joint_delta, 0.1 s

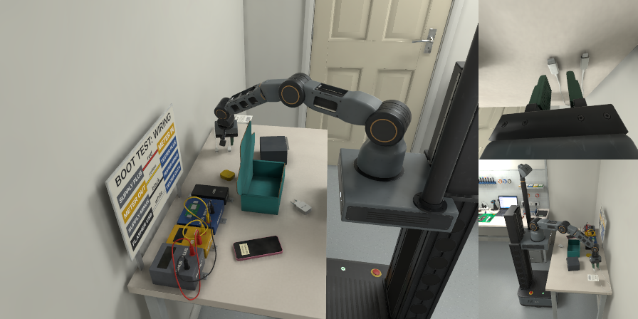R joints 22 75 46 -16 50 62, 645 -281 868, 7 -25 -96, 97 26 0, 30. Torso joints 583. Base. Camera 306 1020 1682, 18 -81 -56, -98 -19 -4

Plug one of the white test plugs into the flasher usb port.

R501507500495496497500 B500500500
